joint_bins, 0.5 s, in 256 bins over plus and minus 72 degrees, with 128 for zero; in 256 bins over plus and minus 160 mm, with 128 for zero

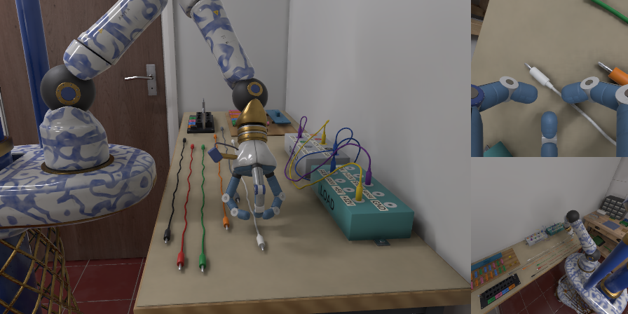R joints -17 39 -37 118 -25 24 -79, 452 -228 884, 0 -55 -84, 0 84 -55, 28, tips 0 -22 133, 19 11 133, -19 11 133. Torso joints 539. Base. Camera 361 -862 1215, 8 95 -31, 100 -8 0

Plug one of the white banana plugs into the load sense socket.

132 130 129 127 128 125 126 51 128 128 128 128 128 128 128 128 128 128 128 128 128
